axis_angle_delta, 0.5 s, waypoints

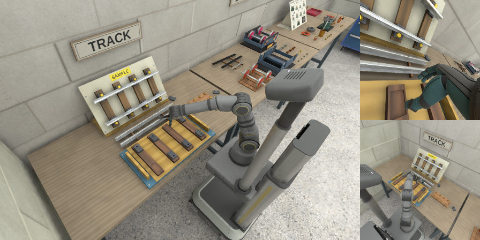R 472 199 71, 7 6 -100, 72 -70 1, 58, tips 13 4 105, 18 74 105, 3 75 105. Base. Camera -126 750 969, 46 -49 -74, -69 -72 4

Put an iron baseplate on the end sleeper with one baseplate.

position: 1.1 -20.9 0.0; rotation: -0.03 0.05 -1.00 36.8; gripper: 5.8; thumb: 0.0 0.0 0.0; index: 0.0 0.0 0.0; middle: 0.0 0.0 0.0
base: 0.0 0.0 0.0
